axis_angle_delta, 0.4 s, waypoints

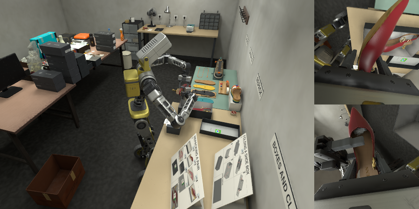R 370 12 229, -13 96 -24, -14 -25 -96, 54. L 396 42 223, -15 -25 -96, 81 -58 2, 57. Base. Camera -133 -1363 1141, 16 79 -59, 98 -21 -1

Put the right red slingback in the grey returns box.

right position: 0.0 0.0 0.1; rotation: 0.91 -0.42 -0.02 0.2; gripper: 4.1
left position: 0.0 0.0 0.1; gripper: 0.1
base: 0.0 0.0 0.0
